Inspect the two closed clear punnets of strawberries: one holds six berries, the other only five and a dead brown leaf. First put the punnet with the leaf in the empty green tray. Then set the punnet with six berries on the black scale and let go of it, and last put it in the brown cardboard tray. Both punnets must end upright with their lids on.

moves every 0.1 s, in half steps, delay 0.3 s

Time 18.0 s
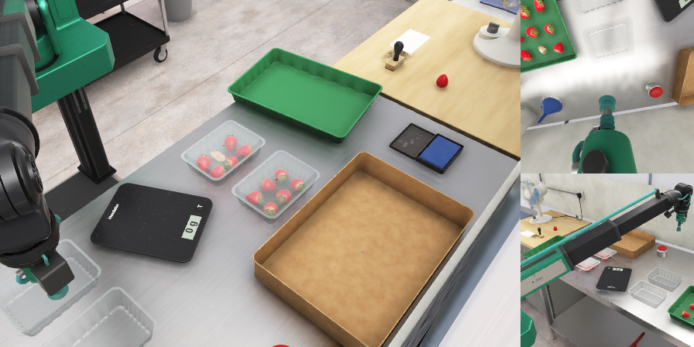C547 R440631325500600500565500576040e430590346

hold
R504502511
R509508528
R516516554
R524524578
R529530595
R530532601
R531534604
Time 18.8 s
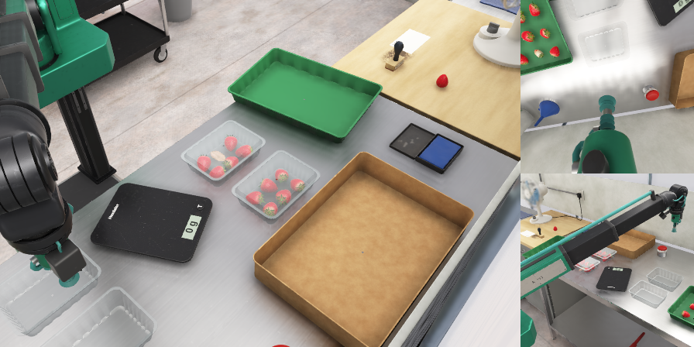C547 R442633332500600500565500576040e431592351

R533536606
R533534606
R531534604
R531534606
R531534606
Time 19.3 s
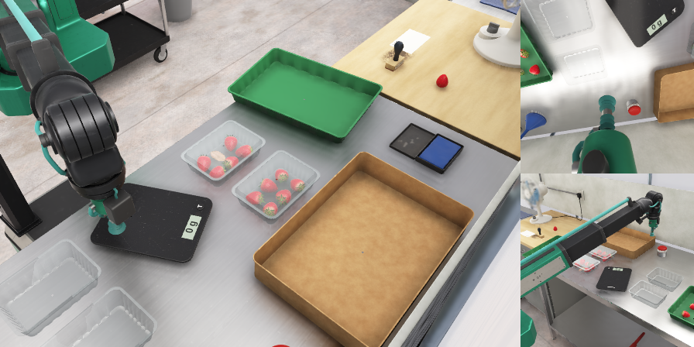C547 R449641356500600500565500576040e437600376

R531532604
R533532604
R533532604
R533534606
R531534608
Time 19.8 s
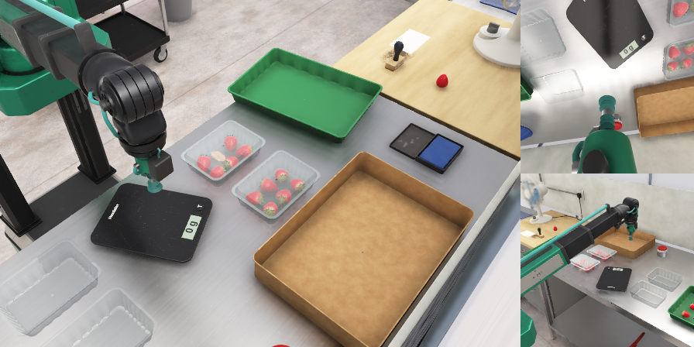C547 R457650383500600500565500576040e442608402

R531534606
R533534606
R533534606
R531534606
R531534604
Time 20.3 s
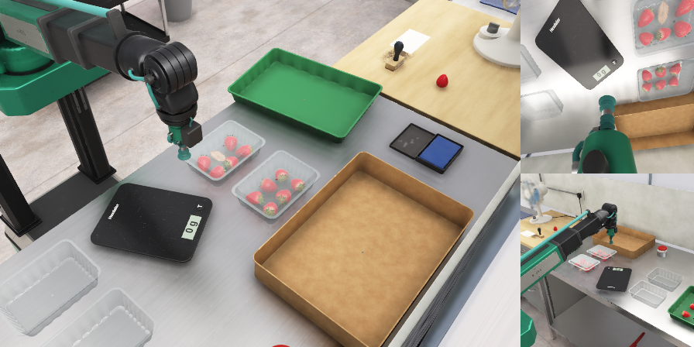C547 R465658410500600500565500576040e448616427

R533538604
R532544600
R526554588
R520564567
R512562545
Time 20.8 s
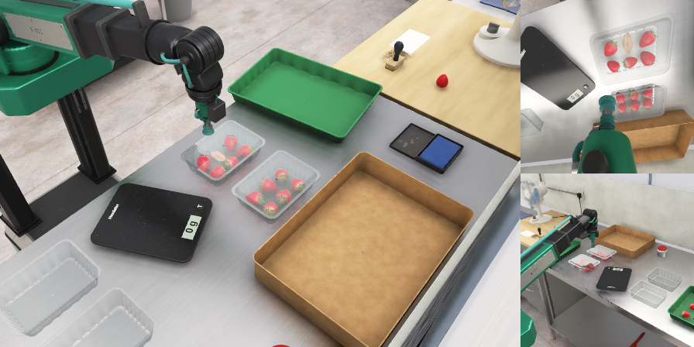C547 R474668440500600500565500576040e453624451

R506548522
R503528507
hold
R500502500
hold
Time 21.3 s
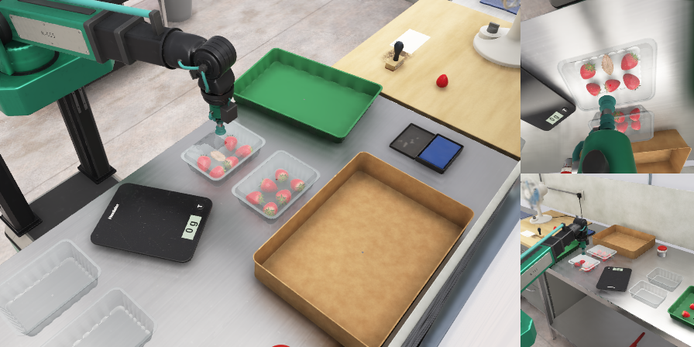C547 R478682452500600500565500576040e456636465

hold
R500506500
R502518502500500500460
R503530505
R505538505
R503536505
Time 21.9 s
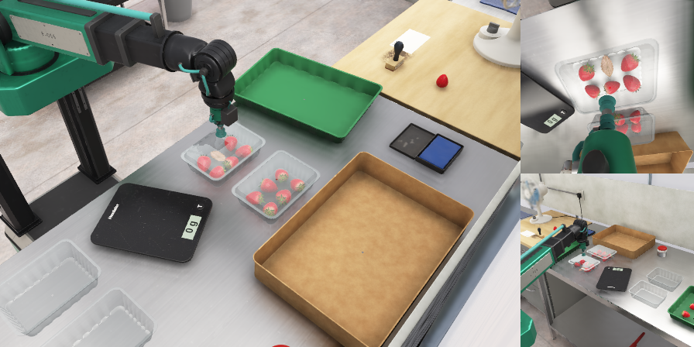C547 R478684453500600500565500576040e456638465

R502530502
R500522502
R500516500
R502508500
hold
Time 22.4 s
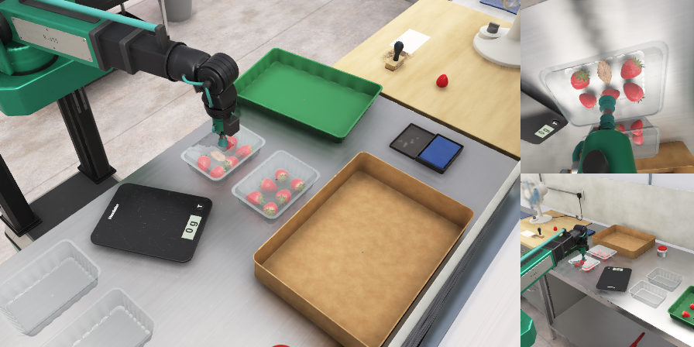C547 R479692454500600500565500576000e457645466

hold
R500504500
hold
hold
R502488500
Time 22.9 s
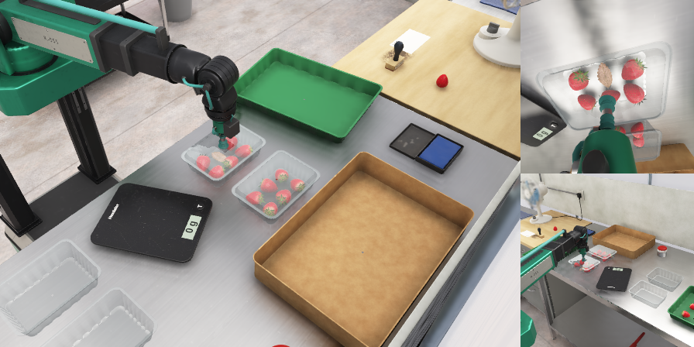C547 R479693454500600500565500576000e457646466

R504466503
R513440515
R525424531
R546432556500498500500
R563454575500496500500
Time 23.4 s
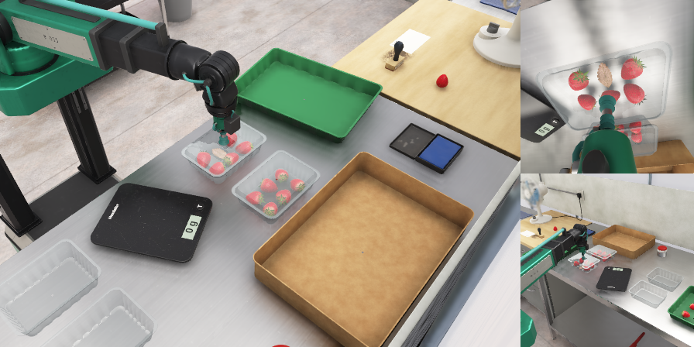C547 R479691454500600500565500576000e457644466

R575476587500494500500
R575492589500494500500
R576498592502494500500
R576500592502494500500
R577500590500494498500
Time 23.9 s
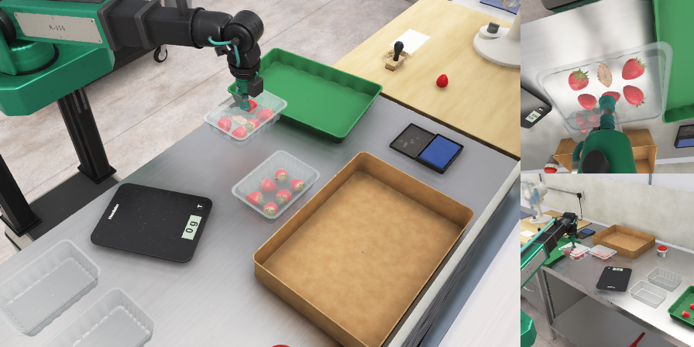C547 R493677471500600499563501578000e469632478

R576500592500494498500
R576500592500494500500
R575500589500492500500
R573506587500492500500
R565516577502494500500
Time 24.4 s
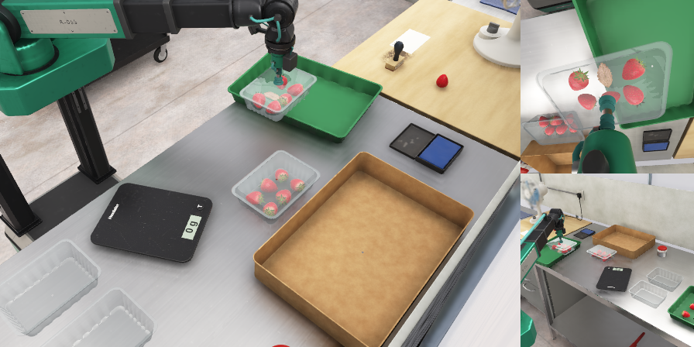C547 R513677495500600500559500581000e487632497

R545538553502494500500
R523556527
R508560510500498498500
R502550502
R500536500
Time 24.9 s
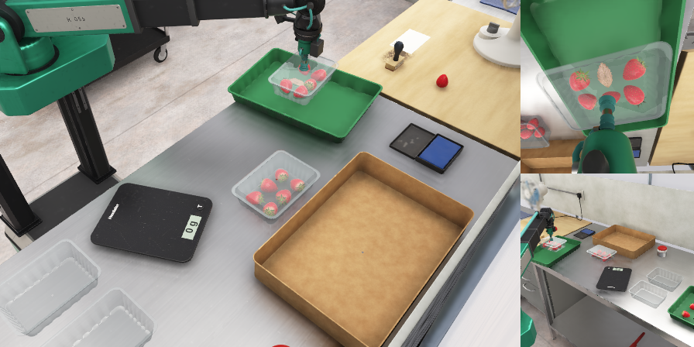C547 R528681512499600500554501584000e503635514

R498524500
hold
R500504498
hold
hold
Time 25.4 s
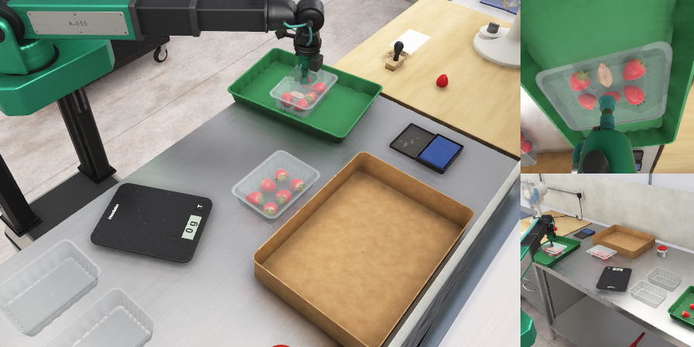C547 R529693514500600500553500585000e504645516

hold
hold
R500502500500500500530
hold
hold
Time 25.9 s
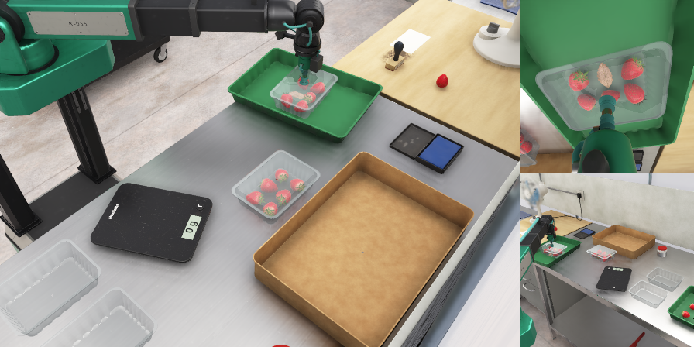C547 R529693514500600500553500585000e504645515

hold
hold
hold
hold
hold
